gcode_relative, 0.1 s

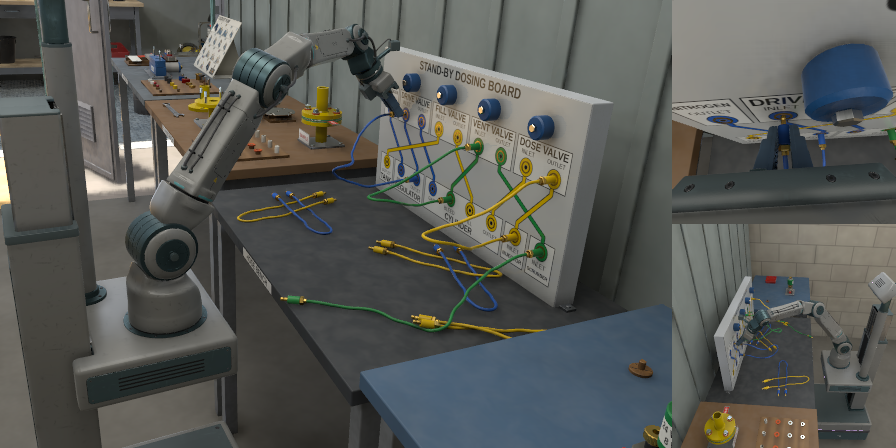R 724 227 257, 63 -3 -77, -4 -100 0, 13. Base. Camera -189 -1175 604, 44 82 -37, 89 -46 4

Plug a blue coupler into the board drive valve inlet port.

G91 G1 X7.0 Y-0.4 Z0.2 A0.1 B-0.7 C0.0 S0.3
